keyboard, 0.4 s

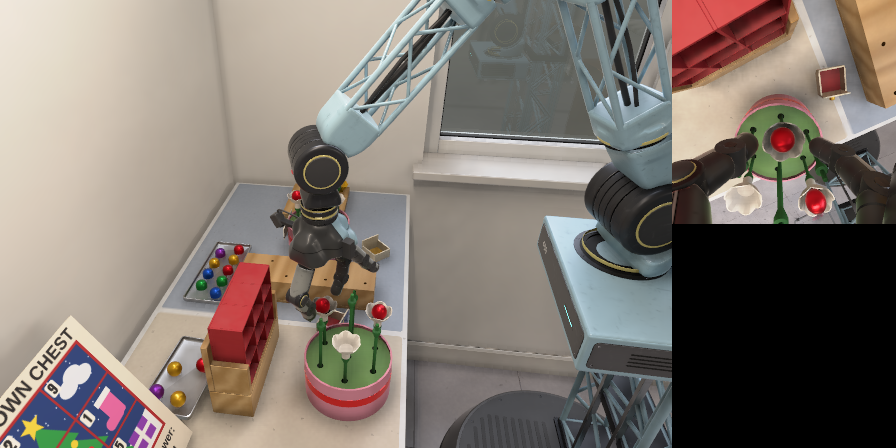R -20 594 672, 2 100 3, 60 -4 80, 54, tips 0 -40 176, 30 122 159, 0 37 178, -30 118 163. Base. Camera 786, 0 54 84, 100 0 0

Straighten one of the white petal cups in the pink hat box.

> f9 ring 0 -1 2
